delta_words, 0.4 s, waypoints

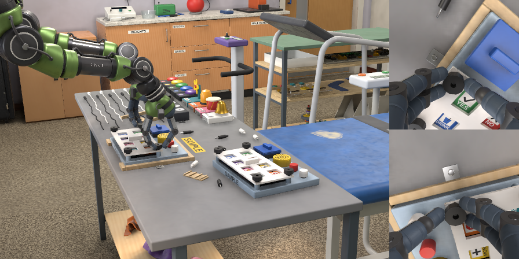R -126 524 1524, -9 100 -1, -98 -9 -19, 18, tips 0 -19 146, 12 14 147, -12 19 147. L -202 523 1747, -6 100 6, 75 9 -65, 18, tips 0 19 146, 12 -16 147, -12 -16 147. Base. Camera 1387, -1 30 95, 100 3 0

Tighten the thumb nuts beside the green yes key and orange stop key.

R near 2 cw 47 close 18t500533481i500475487m500473488 L left 2 down 1 near 1 cw 45 close 18t500461476i500529484m500529485
